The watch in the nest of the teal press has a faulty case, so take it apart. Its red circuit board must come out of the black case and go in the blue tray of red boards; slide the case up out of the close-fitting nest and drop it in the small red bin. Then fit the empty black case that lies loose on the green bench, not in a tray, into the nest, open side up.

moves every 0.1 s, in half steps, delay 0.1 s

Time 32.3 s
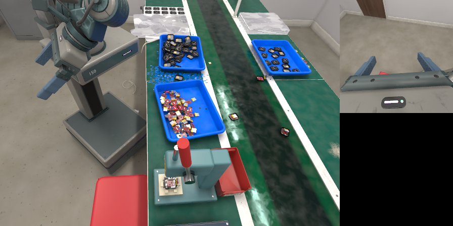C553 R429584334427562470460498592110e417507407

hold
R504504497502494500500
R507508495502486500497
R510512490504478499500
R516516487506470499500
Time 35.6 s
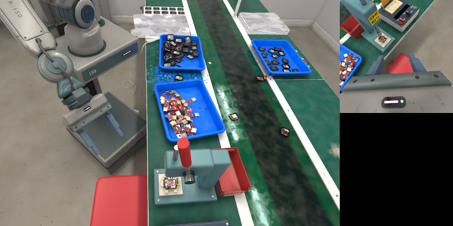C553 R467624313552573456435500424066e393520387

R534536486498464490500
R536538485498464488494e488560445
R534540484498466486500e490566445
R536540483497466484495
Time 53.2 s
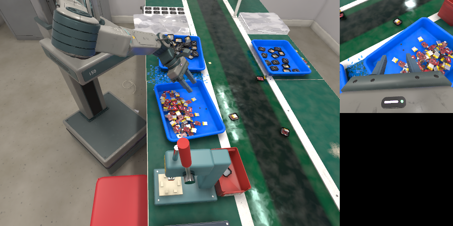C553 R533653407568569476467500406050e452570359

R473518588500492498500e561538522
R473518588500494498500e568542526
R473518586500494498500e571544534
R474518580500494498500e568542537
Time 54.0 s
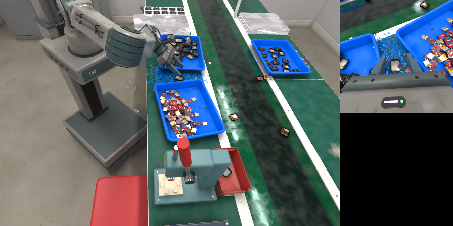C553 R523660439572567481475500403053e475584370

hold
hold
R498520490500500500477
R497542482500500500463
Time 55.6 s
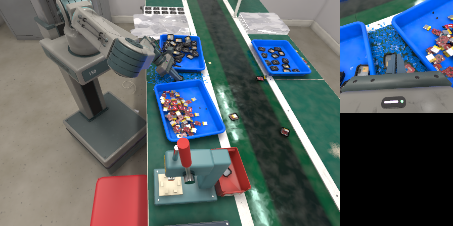C553 R523672435572567481475501403003e474592368

hold
R508478499e495482497
R517452495e489462496
R524428488500500502500e478432492
R528418477e466416490
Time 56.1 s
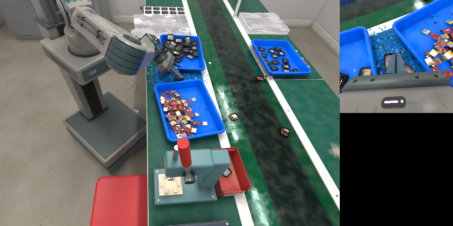C553 R525667435572567481475500403003e473588368

R521434447501496504500e432416474
R512458419501494506500e401428457
R503476402501492508500e389438459
R498488399502492510500e391444469
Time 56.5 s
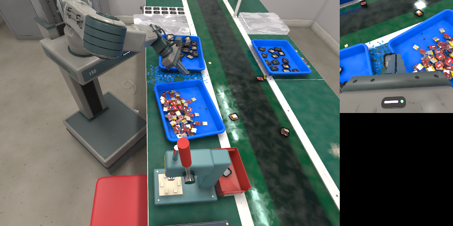C553 R529652421570570484477500403003e453567360

R496494397504492509500e399448482
R495494395504492509500e411446494
R491494396501492508500e423450502
R488494399501492506500
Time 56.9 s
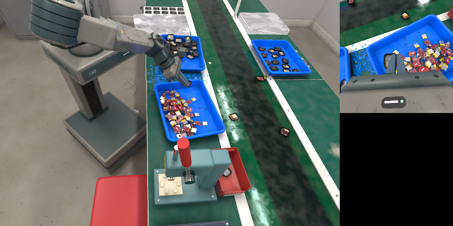C553 R529651402566574488483500402003e437559357

R486494399501492504500
R482496398500492502500
R476496399502492500500
R472496399502492498500
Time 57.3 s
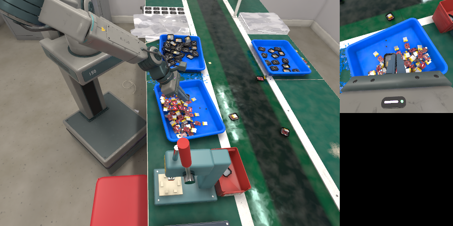C553 R526650379564577493489500401003e424549360

R470496402499492496500
R467496404499492496500
R463496405501492494500
R459496406501492492500
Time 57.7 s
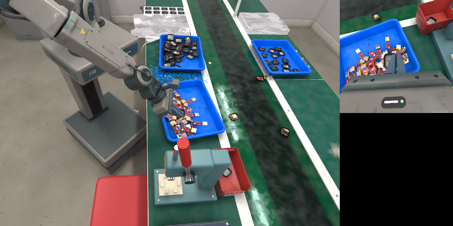C553 R519649358566575497495500400003e417543362

R456498404500492490500
R457498406498492490500
R457498406498492490500
R459498408500492490500e494518489
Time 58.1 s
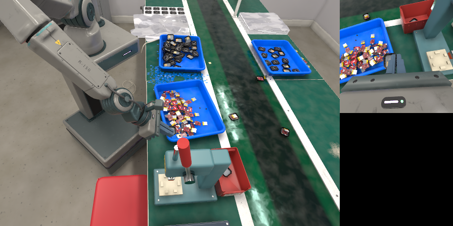C553 R509648334571570502502500400003e410547360

R465504409501492492500e505526485
R474510413499494494500e513534481
R481518418499496496500e523538480
R488522423499498496500e524546477
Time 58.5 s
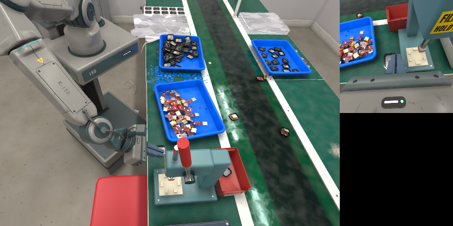C553 R502650314575566506508500400003e413553357

R496528430
R499532435
R501528447e536542483
R501522461e530532488
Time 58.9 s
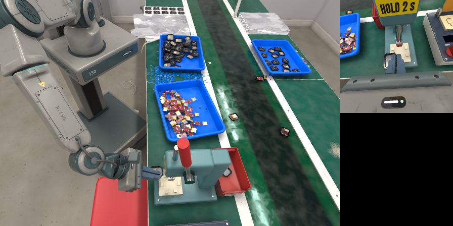C553 R501656299576565507509500400003e419564352

R502510479
R501504494
hold
R500500502500498500500
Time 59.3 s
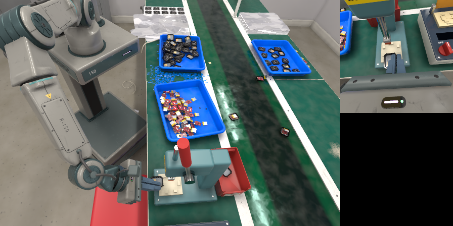C553 R502658296576565506508500400003e421566352

hold
hold
R516506501
R533512502
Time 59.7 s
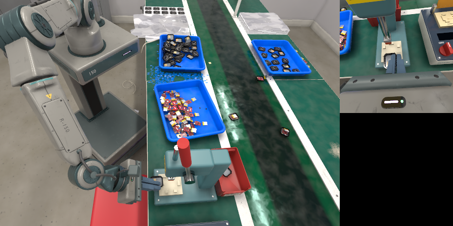C553 R502658296576565507509500400003e421567352

R541514503
R537510503
R533506502
R529506503500502500500
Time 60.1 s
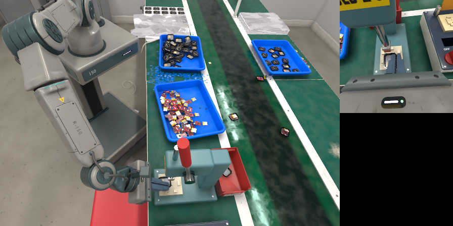C553 R509660296576565507510500400003e426570351

R516508501
R504510501
R500512500
R500512500
